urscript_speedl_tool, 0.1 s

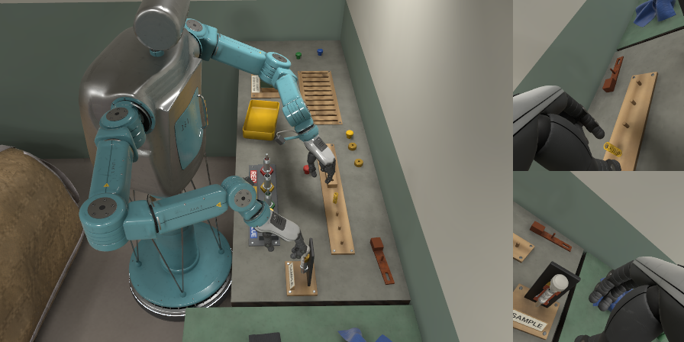R 56 937 662, 0 100 0, 97 0 -25, 42, tips 15 18 124, 24 75 126, 7 76 125. L 191 1022 996, 4 100 -4, -78 6 62, 18, tips 15 -24 125, 15 -71 126, 6 -43 74. Base. Camera 1139, -1 71 71, 100 1 0

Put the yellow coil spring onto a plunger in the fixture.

speedl(in_tool([0.000, 0.000, 0.000, 0.00, 0.00, 0.00]), a=5) # right
rq_move(143) # right
set_thumb([0.000, 0.000, 0.000]) # right
set_index([0.000, 0.000, 0.000]) # right
set_middle([0.000, 0.000, 0.000]) # right
speedl(in_tool([-0.062, -0.128, 0.097, -0.04, 0.02, -0.14]), a=5) # left
rq_move(207) # left
set_thumb([0.000, 0.000, 0.000]) # left
set_index([0.000, 0.000, 0.000]) # left
set_middle([0.000, 0.000, 0.000]) # left
set_base([0.000, 0.000, 0.00])
